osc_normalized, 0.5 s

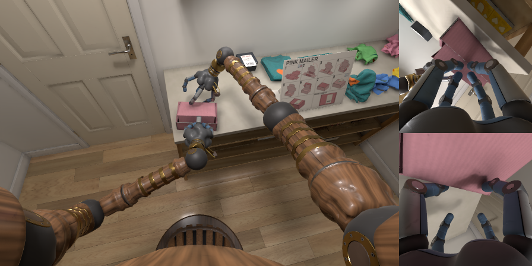R 832 25 907, -7 51 -86, 36 81 45, 108, tips 0 -65 179, 63 1 179, 0 63 179, -63 0 179. L 623 2 919, 87 -3 -50, -50 2 -87, 24, tips 0 19 179, 20 0 179, 1 -24 181, -20 0 178. Base. Head 0 58. Camera 106 0 1679, 53 0 -85, 0 -100 0

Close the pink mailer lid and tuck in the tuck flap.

[0.000, 0.000, 0.000, 0.000, 0.000, 0.000, -0.10, 0.000, 0.007, -0.002, 0.000, 0.000, 0.000, 0.000, 0.000, 0.000, 0.000, 0.000, 0.000, -0.070, 0.004, 0.302, 0.019, 0.362, -0.315, 0.80, 0.000, 0.000, 0.000, 0.000, 0.000, 0.000, -0.004, 0.014, -0.007, 0.000, 0.000, 0.000, 0.000, 0.000, 0.000, 0.000, 0.000]
